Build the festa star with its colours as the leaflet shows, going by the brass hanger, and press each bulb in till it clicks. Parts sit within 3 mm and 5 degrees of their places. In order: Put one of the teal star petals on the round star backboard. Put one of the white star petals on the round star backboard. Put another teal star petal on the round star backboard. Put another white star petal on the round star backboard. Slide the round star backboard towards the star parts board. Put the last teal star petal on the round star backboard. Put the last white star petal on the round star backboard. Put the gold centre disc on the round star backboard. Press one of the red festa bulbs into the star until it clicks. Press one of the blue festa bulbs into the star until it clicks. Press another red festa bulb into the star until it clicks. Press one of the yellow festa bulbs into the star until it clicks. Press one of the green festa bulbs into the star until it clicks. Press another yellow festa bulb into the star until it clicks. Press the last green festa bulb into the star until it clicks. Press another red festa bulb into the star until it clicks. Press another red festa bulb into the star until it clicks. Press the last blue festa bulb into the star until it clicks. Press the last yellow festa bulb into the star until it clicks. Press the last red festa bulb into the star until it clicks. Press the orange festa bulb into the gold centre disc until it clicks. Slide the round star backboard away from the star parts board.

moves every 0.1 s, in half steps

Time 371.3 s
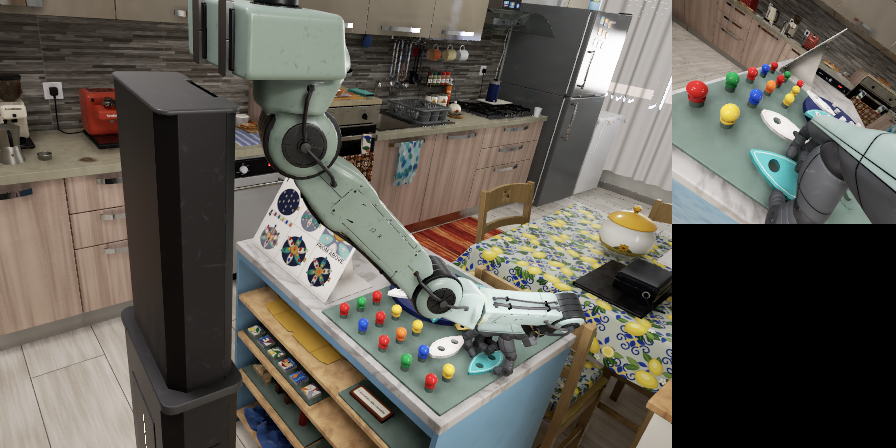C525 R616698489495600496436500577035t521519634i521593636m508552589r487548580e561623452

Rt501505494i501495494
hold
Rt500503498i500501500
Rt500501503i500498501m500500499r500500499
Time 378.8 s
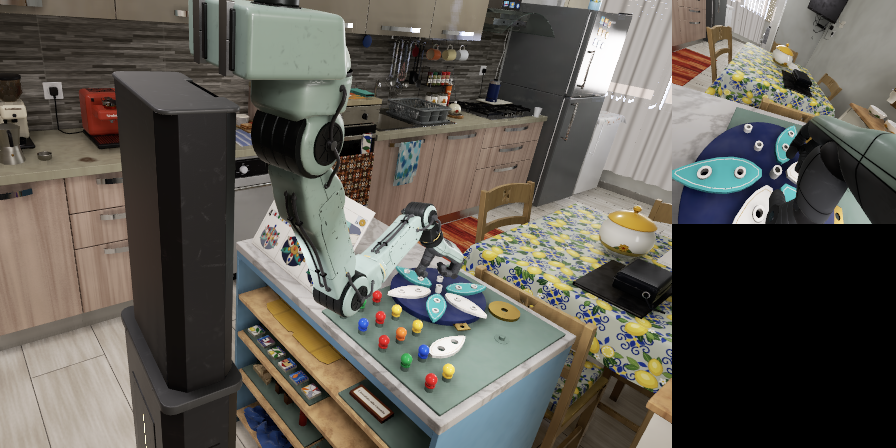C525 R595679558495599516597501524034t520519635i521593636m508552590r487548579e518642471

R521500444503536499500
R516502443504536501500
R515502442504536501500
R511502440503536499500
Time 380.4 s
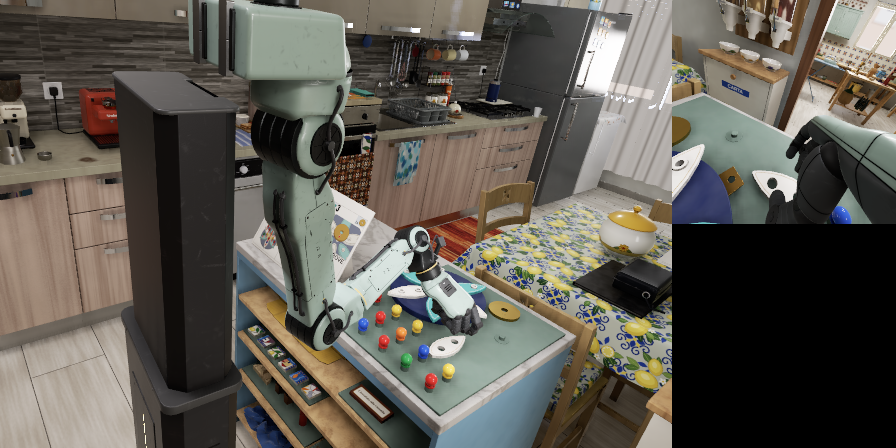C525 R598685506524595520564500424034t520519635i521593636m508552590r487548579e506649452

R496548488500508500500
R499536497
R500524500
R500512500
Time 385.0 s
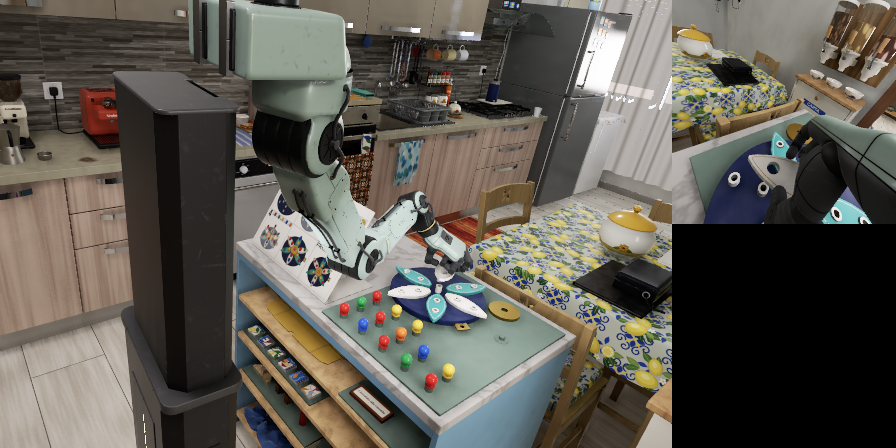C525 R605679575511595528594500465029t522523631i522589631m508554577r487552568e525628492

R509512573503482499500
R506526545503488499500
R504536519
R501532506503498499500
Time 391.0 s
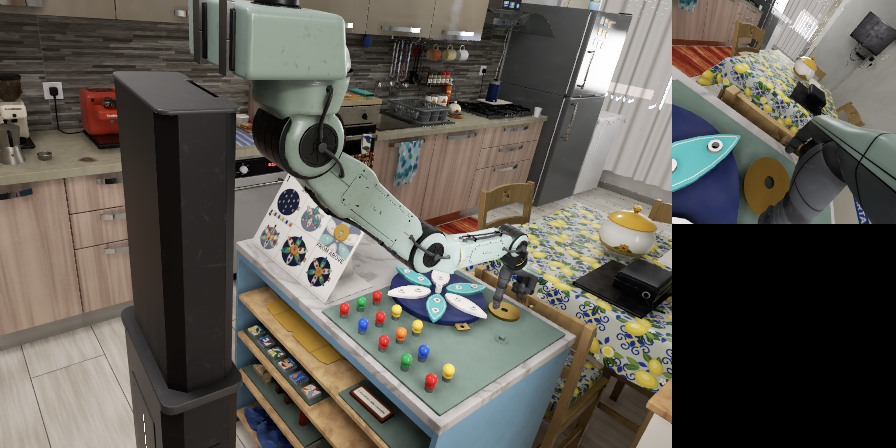C525 R649686550501600500579499561066t519498649i520614650m508552589r487548580e557615480

R500520500e498520499
R500522500e498524499
R500512500e500516500
hold
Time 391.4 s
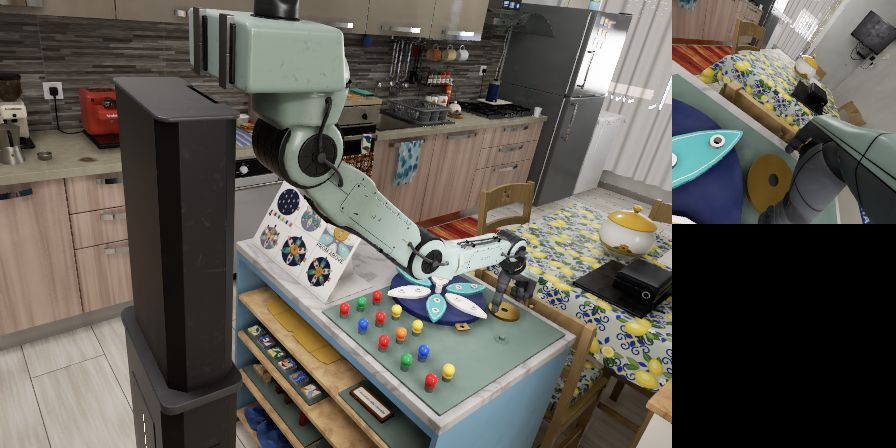C525 R649690550501600500579499561066t519498649i520614650m508552589r487548580e557619480

hold
hold
hold
R500510500
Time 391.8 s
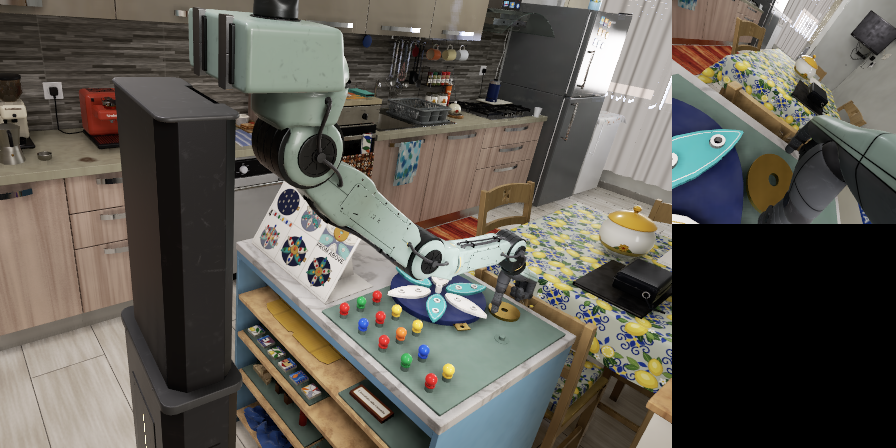C525 R649690550501600500579499561066t519498649i520614650m508552589r487548580e557619480

R500520500
R500522500
R500522500
R500516500
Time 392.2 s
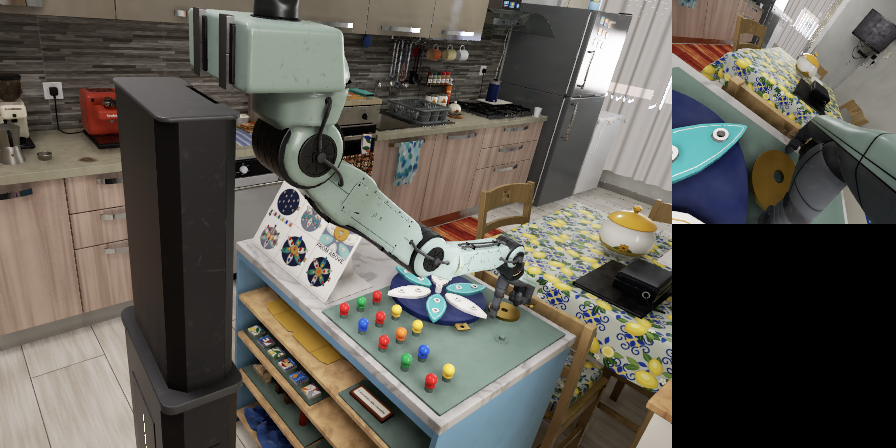C525 R649695550500600500579499561066t519498649i520614650m508552589r487548580e558617481

R500510500
R500506500
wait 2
Rt500505500i500497500
Rt500506500i500495500
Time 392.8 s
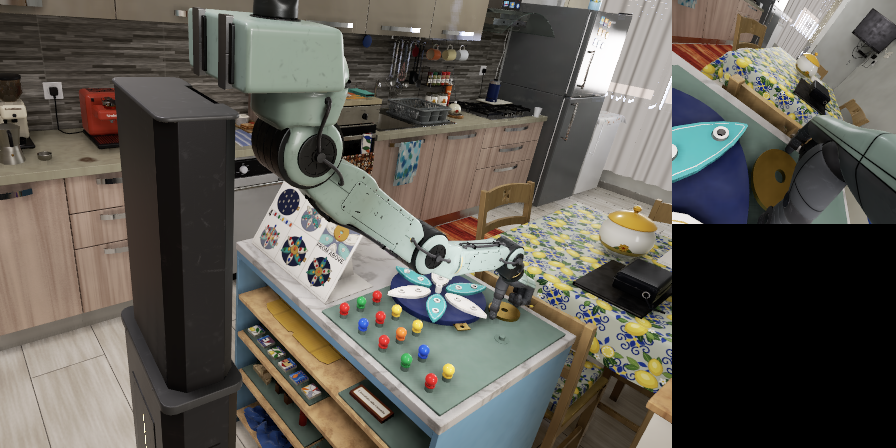C525 R649695550501600500579499561065t519499648i519612650m508552589r487548580e559616481

Rt500507500
Rt500507501i500495500
Rt500508501i500495500
Ri500495500
Rt500505501i500497501
Rt501508501i501494501m500500497r500500497
Rm500500496r500500496
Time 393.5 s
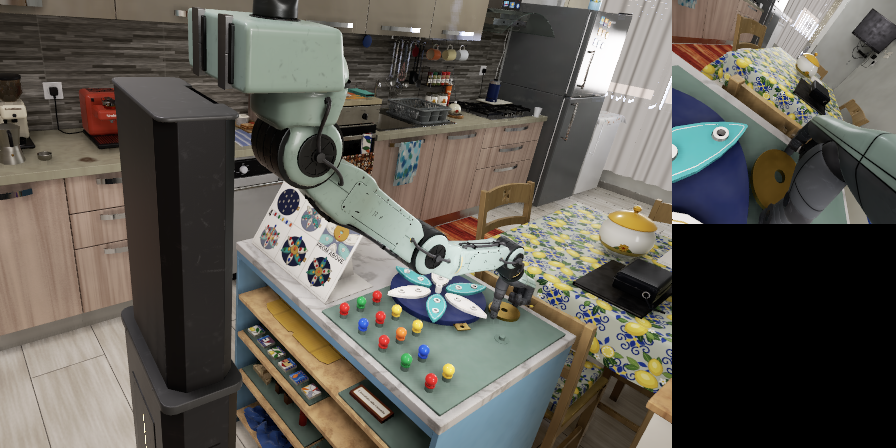C525 R649695550501600500579499561060t519501649i519608650m508552587r487549578e559616481

hold
Ri500495500m500500496r500500497
Rm500500496r500500497
hold
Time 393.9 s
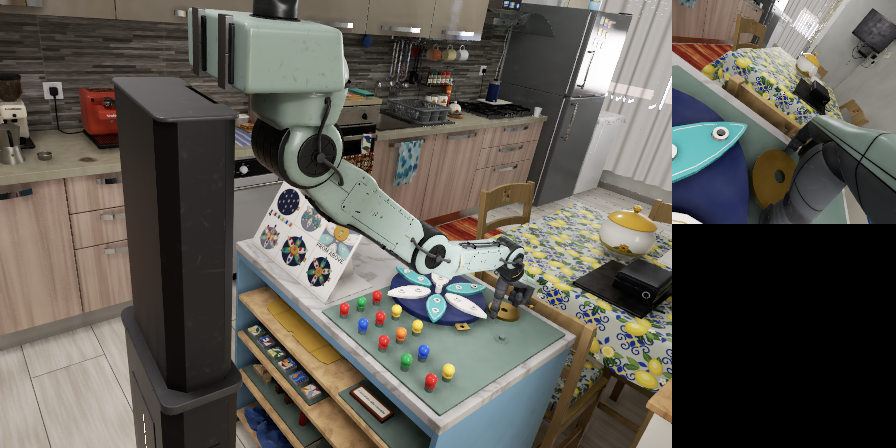C525 R649695550501600500579499561060t519501649i519608650m508552582r487549574e559616481

R498504499m500500497r500501497
R498496499
R500486500m500501498r500501498
R500476500
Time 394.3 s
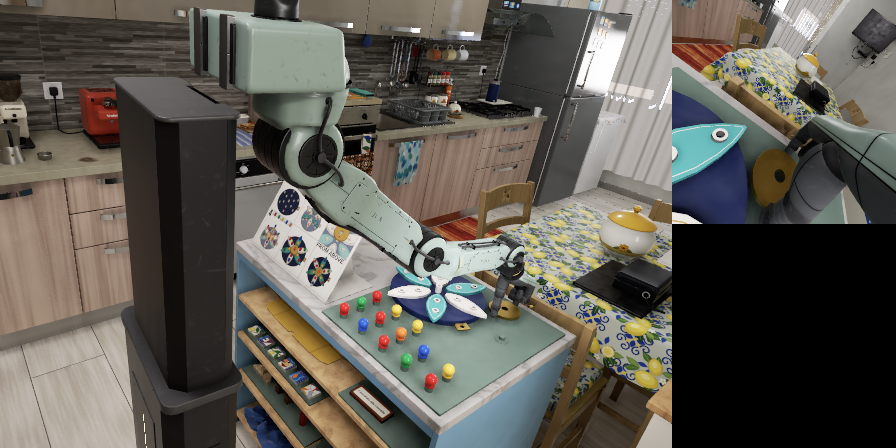C525 R649693550501600500579499561060t519502649i519609650m508553580r487550571e558617480

R500466500
R500456500
R489450502500498500500
R468448508
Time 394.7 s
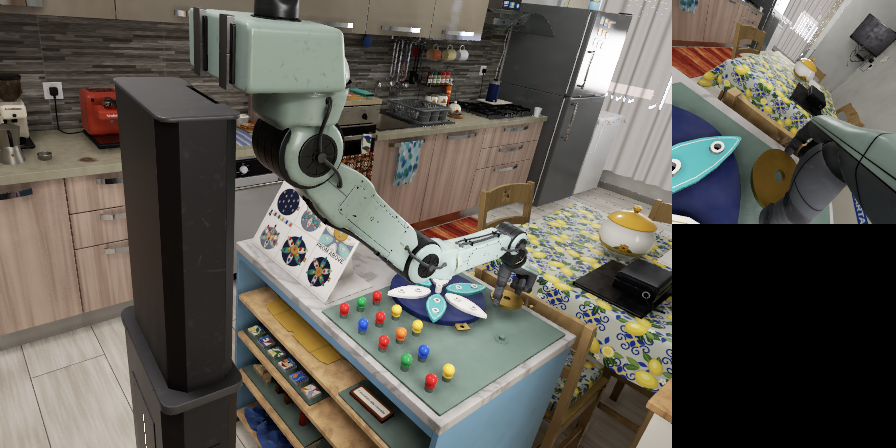C525 R647683550501600501579499561060t519502649i519609650m508553579r487550571e555621479

R444454515500496500500
R419470520500494500500
R405486523499492502500
R400496527499492502500
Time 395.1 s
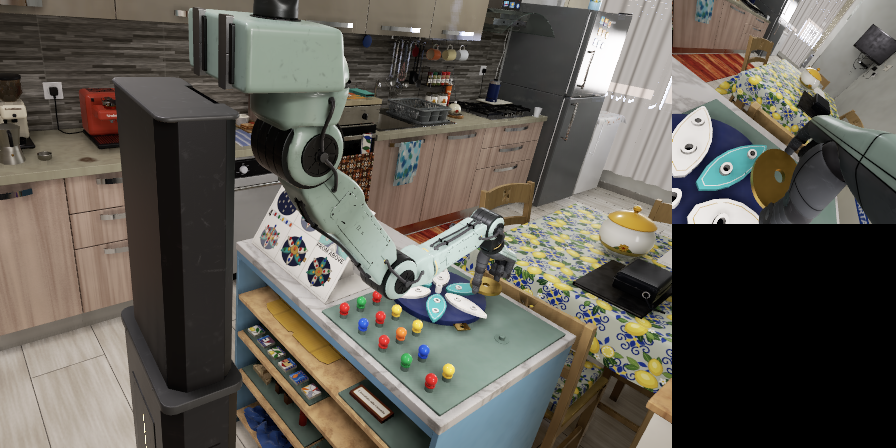C525 R629677555502600501576498565060t519502649i519609650m508553579r487550571e544631477

R401500525499492502500
R401502525499492502500
R407502524499492502500
R416502521499492502500t499506500i500494501r500501499
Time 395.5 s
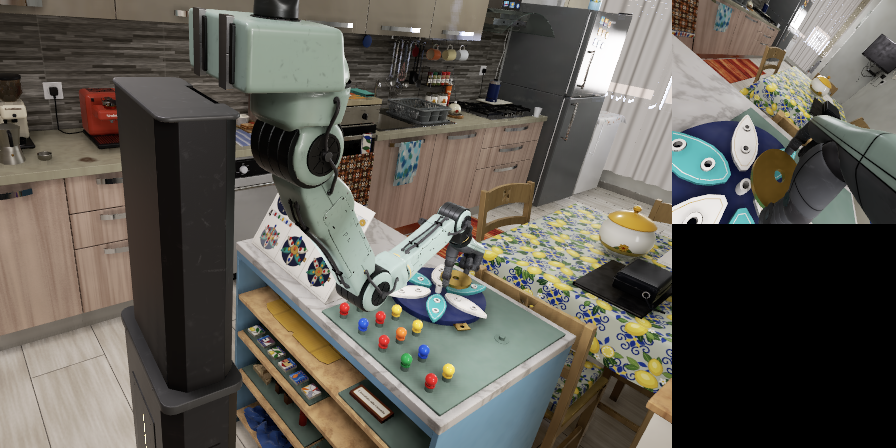C525 R608677560502600501572498569060t519502649i519609650m508553579r487550571e531639475

R436508517501494503500
R462518510
R482524505
R494522501
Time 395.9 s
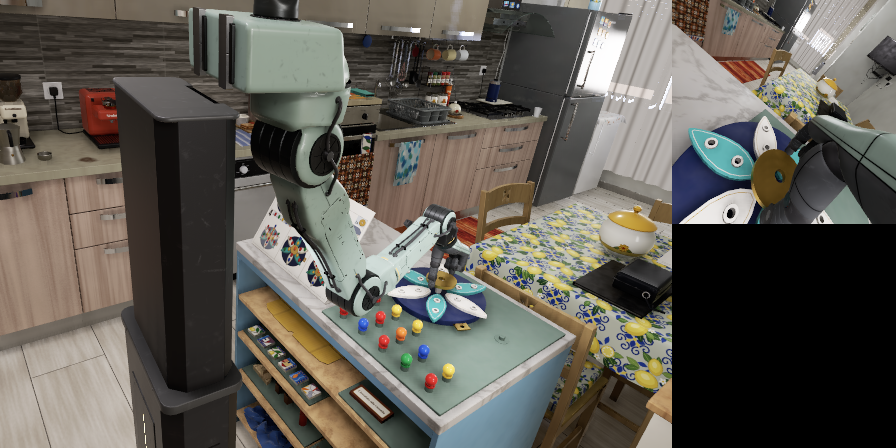C525 R600681562501600501571499570060t519502649i519609650m508553579r487551570e526642474

R497514501
R500506500
hold
hold
hold
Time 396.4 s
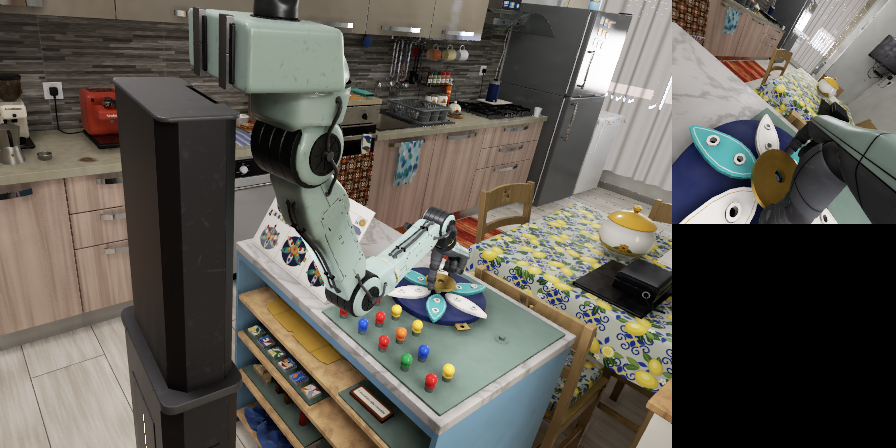C525 R600682562501600501571499570060t518502649i519609650m508553579r487551570e526642474

R498504499
R498508499502500501500
R498508499
R498506499
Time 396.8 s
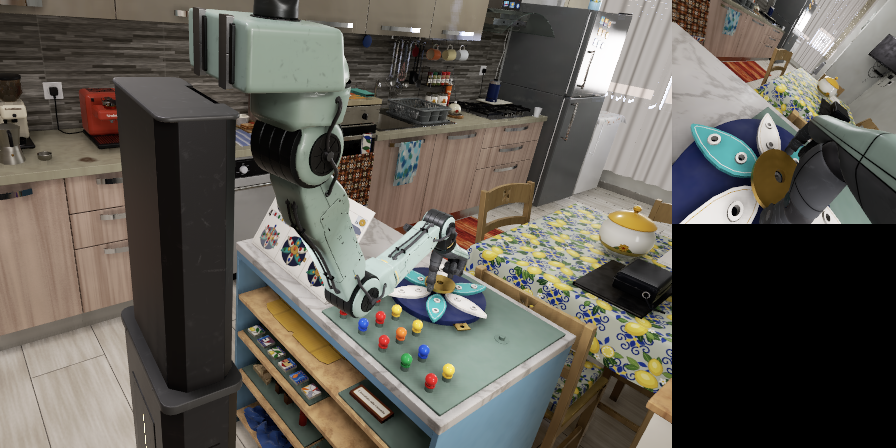C525 R600684562500600502571499570060t518502649i519609650m508553579r487551570e525642473

R500508500
R500508500
hold
hold
hold
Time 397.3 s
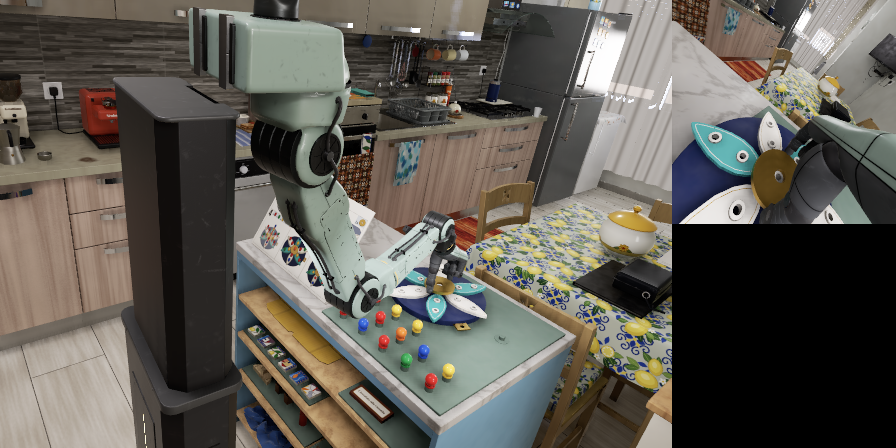C525 R600685562500600502571499570060t518502649i519609650m508553579r487551570e525643473

R500506500
R500512500
R500510500
R500506500
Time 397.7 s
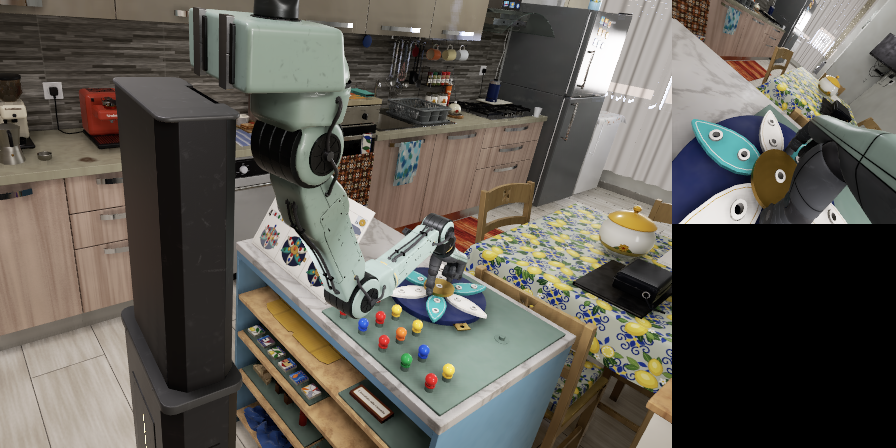C525 R600687562500600502571499570060t518502649i519609650m508553579r487551570e525643473

Rt501506500
hold
R500500500
hold
Rt501505500i501495500
Rt500502500i500498500
Rt500499500i500501500
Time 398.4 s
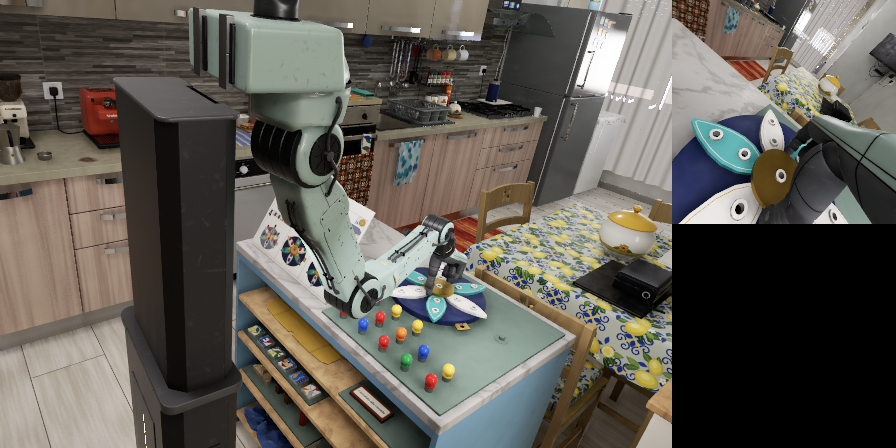C525 R600687562500600502571499570060t519502648i519609650m508553579r487551570e525643473

hold
Rt500499500i500501500
Rt500499500i500501500
Rt500497500i500503500
Rt500496500i500503500m500500502r500499502
Rm500499506r500498505
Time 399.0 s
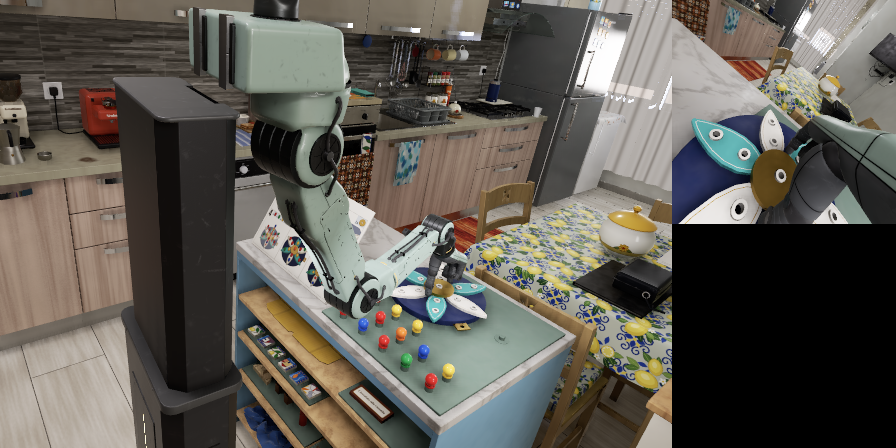C525 R600687562500600502571499570067t519497648i519613650m508553581r487550571e525643473

Rt500500501m500500507r500499506
Rm500500506r500499506
R500492500m500500504r500499505
R500480500i500501500m500500503
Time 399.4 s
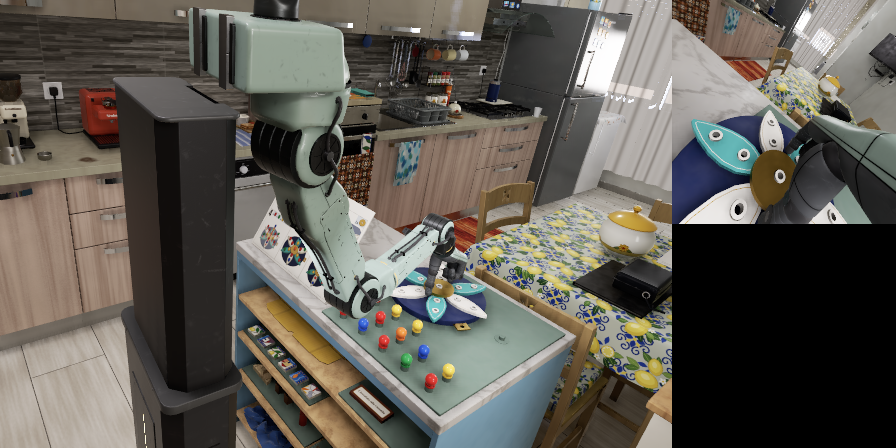C525 R600686562500600502571499570066t519498649i519613650m508552588r487548579e525643473

R500470500
R498464499
R500466500
R500472500
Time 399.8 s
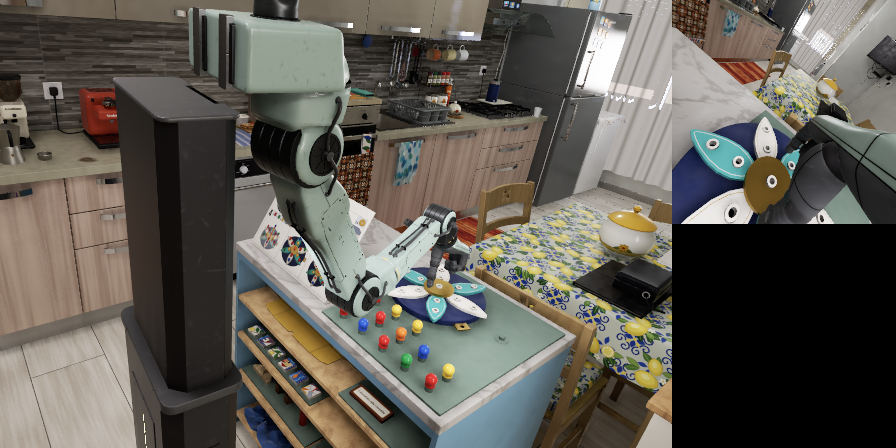C525 R600679562500600502571498570067t519498649i519614650m508553589r487548579e526642474

R500484500
hold
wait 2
Rt500499500i502502500m499500505
Rt500495500i505505500m499502524
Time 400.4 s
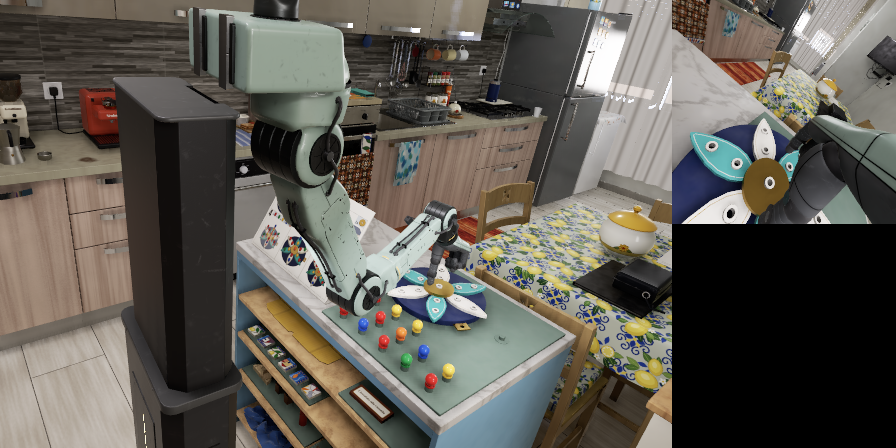C525 R600678562500600502571499570067t519498649i520615650m508552591r487548579e526642474

Rt501492499i507507500m498526549
Rt501491499i508506500m500564552
Ri507506499m501561532
Ri504503499m502545509
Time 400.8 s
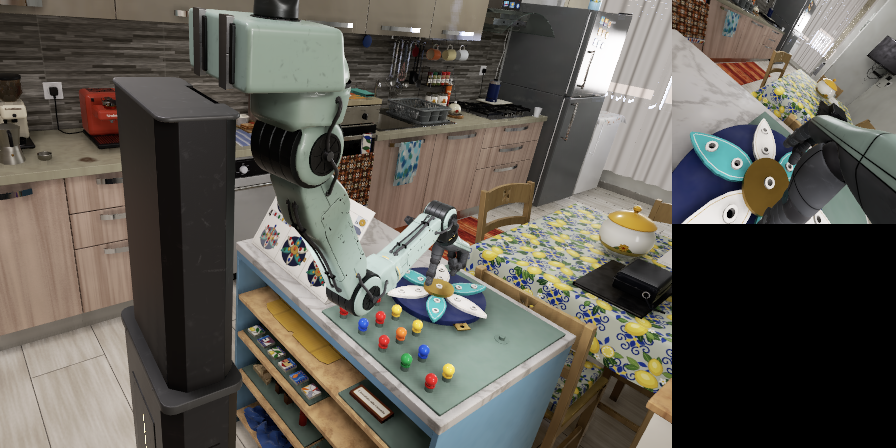C525 R600678562500600502571499570108t520489648i529624650m507607650r487548579e526642474

Rm501519500
hold
hold
hold
hold
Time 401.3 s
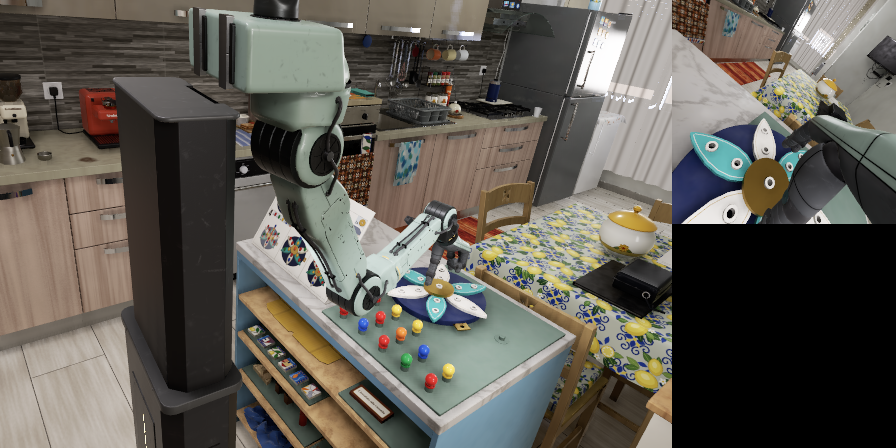C525 R600678562500600502571499570115t520487647i530621651m508625650r487548579e526642474

R500482500t500508501i501500499m500497500
R497468498t500511501i501496499m500493500
R475474491501502498500t499513501i500494499m500490500
R446490481501504498500t499511500i500493498m500490500
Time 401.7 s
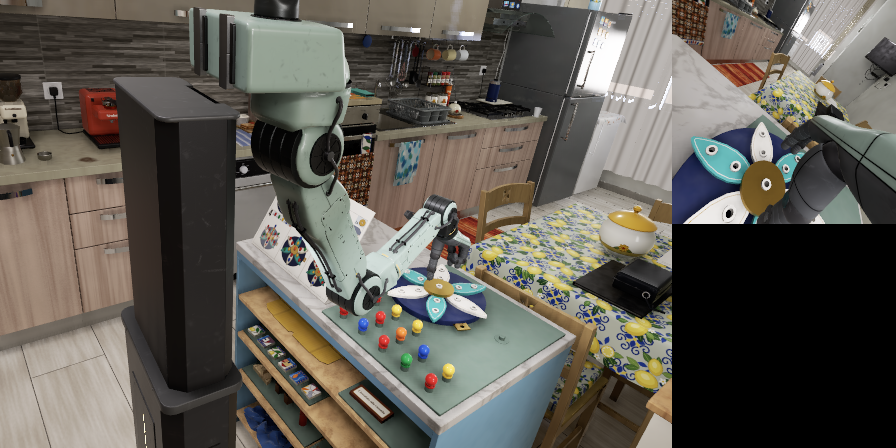C525 R598673561501600502572498570099t520498649i531615651m508619650r487548579e525643473

R423496475501506498500t500511500i500493499m500490500
R412498470500506500500t500511500i500492500m500490500
R406502468498506499500t500511500i500490500m501489500
R404504467498506499500t500511500i500489500m501489500
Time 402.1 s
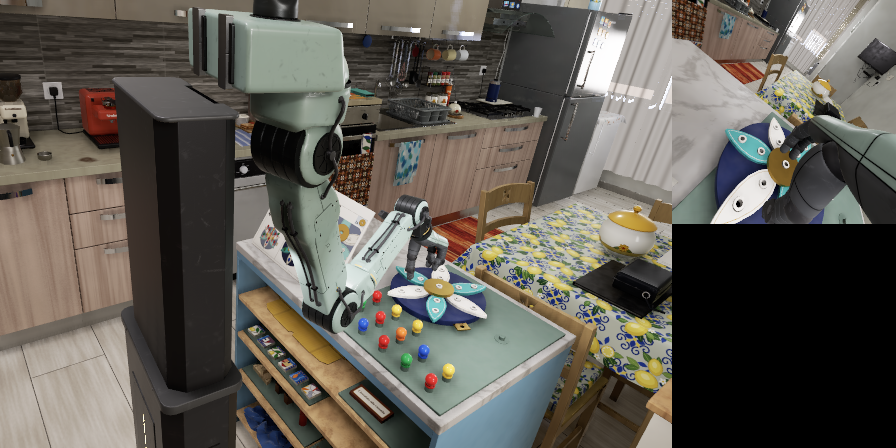C525 R579672555503600503575496566074t519512649i531605650m508605650r487548579e512649465

R404506467500508500500t500510500i500489500m500489500
R406510468500508500500t500509500i500490500m500489500
R416518470500506500500t500508500i500489500m500489500
R432528476500504500500t500508500i500489500m500489500
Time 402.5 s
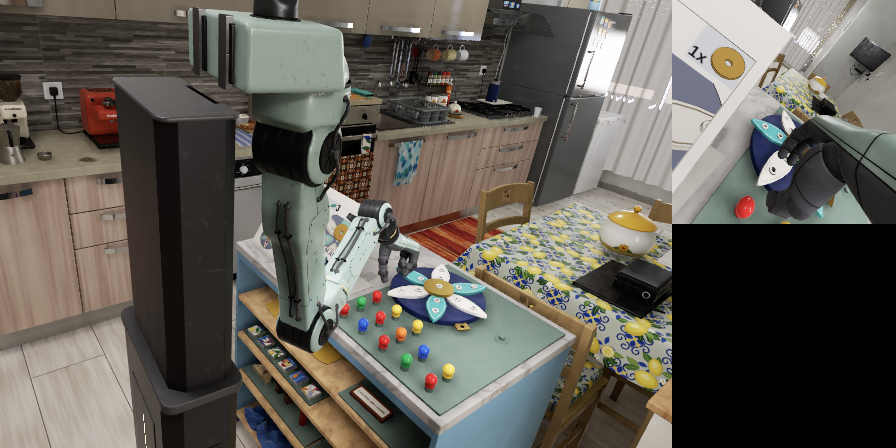C525 R559674548504600504578494562048t519524649i531591650m508591650r487548579e500654453

R452534485497504501500t500499500i500499500m500499500
R472536491t500504499i500498500m500498499r500501498
R488532497t500501500i500498500m500497500r500500501
R496522499t500504500i500495500r500500501
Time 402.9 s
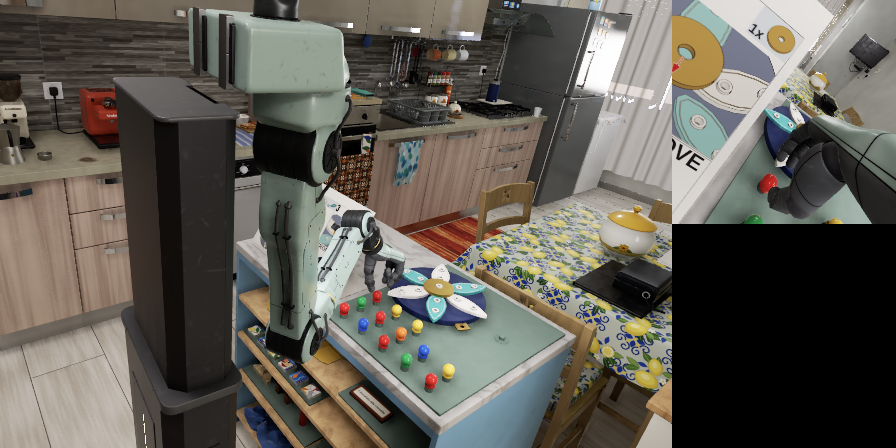C525 R552682545504600502579495561039t519528648i531586650m508586649r487549579e497655447

R498510499t500499500i500499500m500501500
Rt500505499i500498499m500499499r500500498
Rt500501500i500499500m500498500r499500500
Rm500499500r499500500
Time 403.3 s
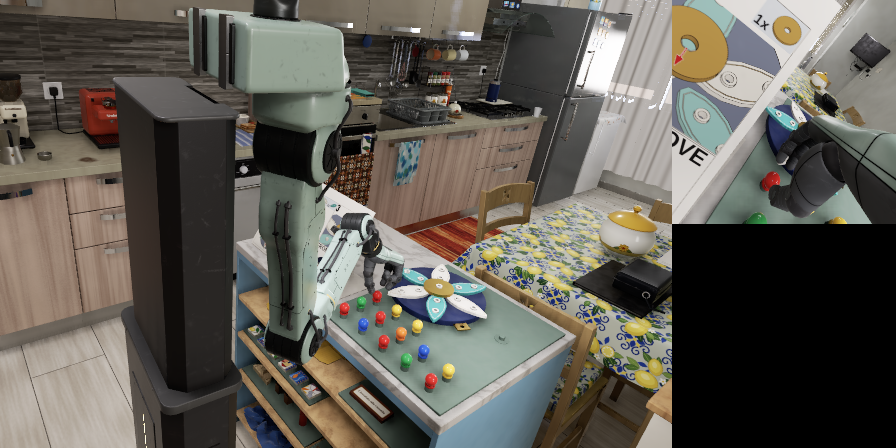C525 R551683545504600502579495561033t520531648i531583649m508583649r486548579e496655447

R502502501t500503500i500498500m500498500r500500498
R500514500t500504499i500497499r501500496
R498528499t501500500i500500501m500500501r501500501
R498534499t500497501i500501501m500500501r500500503
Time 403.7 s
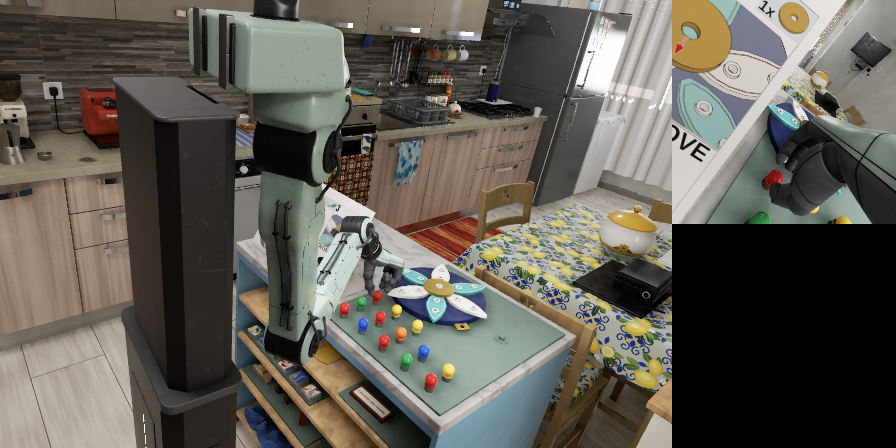C525 R551686545504600502579496561029t520533648i531581649m508582650r487548577e496655446

R500534500
R500524500
R501514498
R501508498m500501500
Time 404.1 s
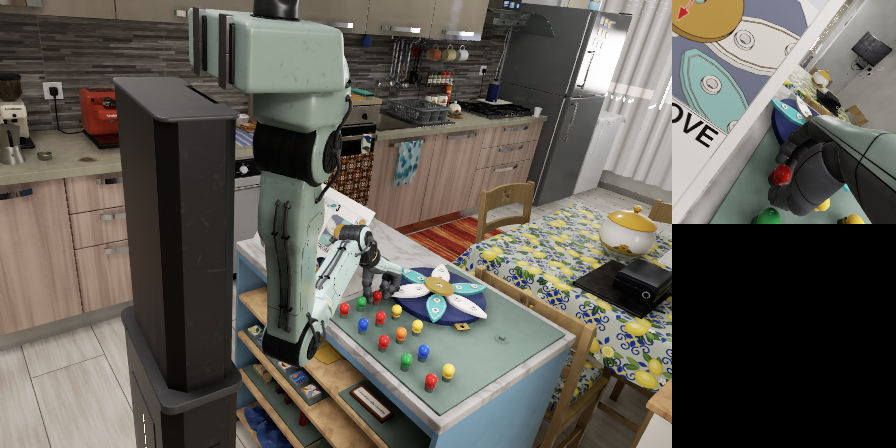C525 R551692545504600503579495561033t520530649i531582650m508581650r486548580e495655444

hold
hold
R500504500
hold
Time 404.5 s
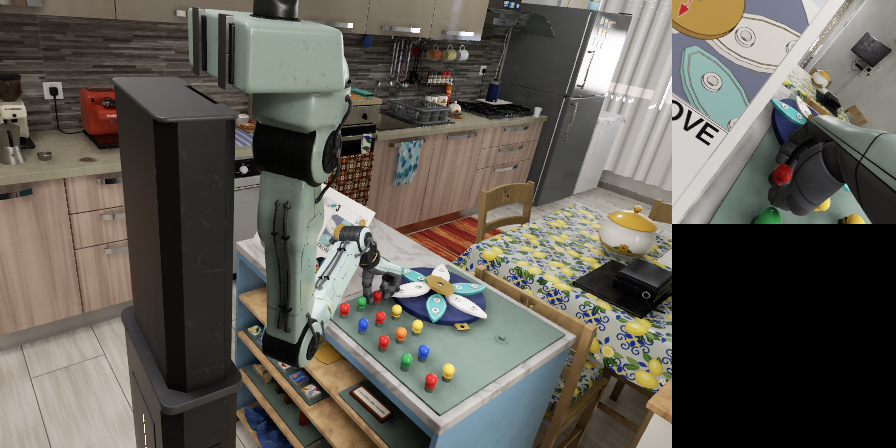C525 R551692545504600503579495561033t520530649i531582650m508581650r486548580e495655444

Rm500502500
Rt500504500i500496500m500498500
Rt500507500i500494500m500496501
Ri500494500m500496501
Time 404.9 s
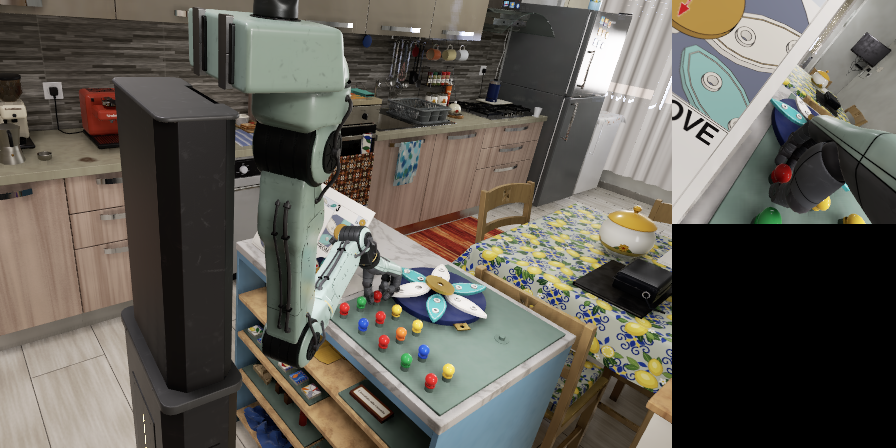C525 R551692545504600503579495561025t520534649i531577650m508579650r486548580e495655444

Rt500506500i500493500m500495500
Rt500505500i500494500m500494500
Rt500505500i500493500m500494500
Rt500500499i500499499m500494499
